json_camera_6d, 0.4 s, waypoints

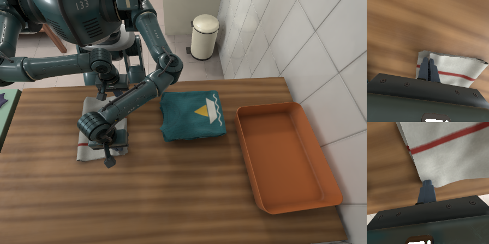R -265 -105 740, -3 42 91, -100 5 -6, 0. L -239 95 648, -3 40 91, -99 9 -7, 3. Base. Camera 665, 3 -41 -91
{"right": {"position": [-0.265, -0.105, 0.740], "rotation": [0.074, 0.907, -0.415, -0.997, 0.053, -0.062], "gripper": 0.000}, "left": {"position": [-0.239, 0.095, 0.648], "rotation": [0.113, 0.910, -0.399, -0.993, 0.092, -0.073], "gripper": 0.003}, "base": [0.000, 0.000, 0.000]}

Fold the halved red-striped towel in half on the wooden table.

{"right": {"position": [-0.265, -0.104, 0.742], "rotation": [0.075, 0.906, -0.416, -0.997, 0.054, -0.062], "gripper": 0.000}, "left": {"position": [-0.238, 0.096, 0.648], "rotation": [0.113, 0.910, -0.400, -0.993, 0.091, -0.074], "gripper": 0.000}, "base": [0.000, 0.000, 0.000]}
